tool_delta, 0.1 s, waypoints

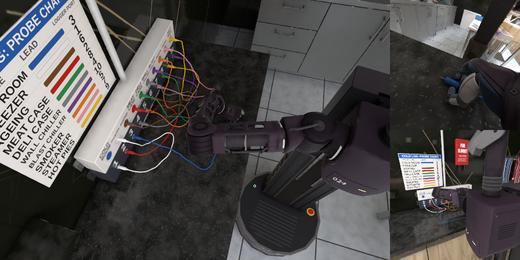R 152 906 604, 13 91 40, 95 0 -32, 12, tips 15 22 90, 14 56 91, 5 37 63, -9 34 56, -18 33 50. Base. Camera 903, -3 87 50, 100 3 0

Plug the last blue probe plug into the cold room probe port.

R499500502500500499494t499504501i500496501m500500500r500500500l500500500 B501500500
